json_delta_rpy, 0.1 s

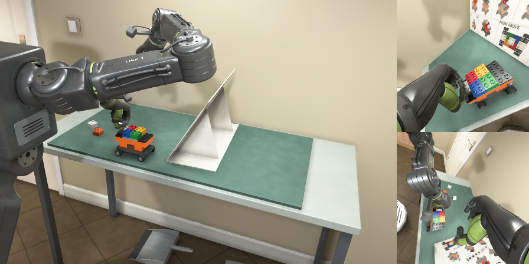R 431 -231 335, 0 0 -100, 56 83 0, 25, tips 17 19 107, 16 75 107, 7 43 74, -10 40 66, -22 39 59. L 440 -121 112, 0 -1 -100, -100 2 0, 0, tips 17 -38 105, 20 -50 105, 6 -43 74, -10 -40 66, -21 -39 59. Base. Camera -550 -770 693, 84 29 -45, 35 -94 4

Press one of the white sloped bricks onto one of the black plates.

{"right": {"grip": 0.26}, "left": {"position": {"x": 0.9, "y": -0.6, "z": 2.5}, "thumb": {"thumb_x": 0.0, "thumb_y": -2.0, "thumb_z": -0.5}, "index": {"index_x": -0.4, "index_y": -3.5, "index_z": -0.2}}}
